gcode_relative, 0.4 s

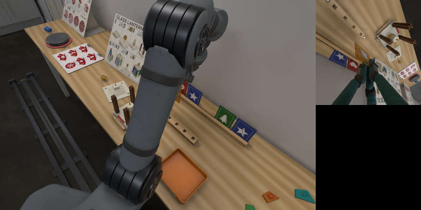R 633 -80 1009, 21 29 -93, -82 58 0, 7. Base. Camera 81 -139 1490, 64 14 -76, 24 -97 2

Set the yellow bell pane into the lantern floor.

G91 G1 X-12.7 Y84.6 Z31.5 A0.0 B0.0 C0.0 S0.3
